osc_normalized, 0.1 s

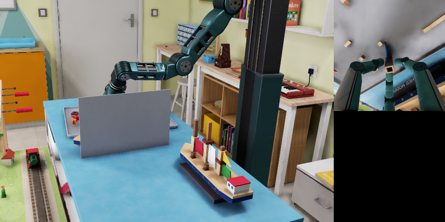R 583 53 51, 0 0 -100, -48 88 0, 29, tips 0 -23 152, 20 11 152, -20 11 152. Base. Camera 690 1544 624, -21 -92 -34, -98 21 3

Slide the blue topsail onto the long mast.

[0.000, 0.000, 0.000, 0.000, 0.000, 0.000, 0.59, 0.000, 0.018, -0.001, -0.019, -0.008, -0.003, 0.015, -0.009, 0.000, 0.000, 0.000, 0.000]
